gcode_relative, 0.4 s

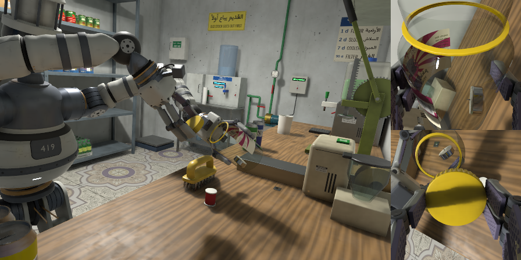R 523 121 216, 43 55 -72, 28 -84 -47, 67. L 619 216 159, 90 -39 -20, -37 -44 -82, 83. Camera 867 -407 342, -51 83 -22, 84 54 8

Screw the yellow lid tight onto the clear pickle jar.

T1 G91 G1 X30.0 Y30.4 Z-2.1 A7.3 B-4.2 C-2.2 S57.5
T2 G91 G1 X0.0 Y0.0 Z0.0 A0.0 B0.0 C0.0 S72.9
